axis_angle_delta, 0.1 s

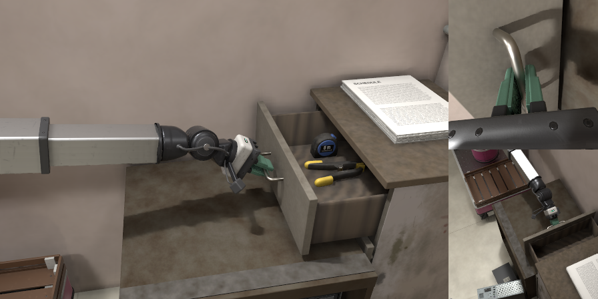R 1011 124 74, 87 0 -50, -50 -1 -87, 10. Camera 778 -639 665, 14 82 -56, 99 -17 0

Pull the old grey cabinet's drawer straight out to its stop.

position: -4.1 0.1 0.0; rotation: 0.79 0.37 -0.48 0.5; gripper: 0.0
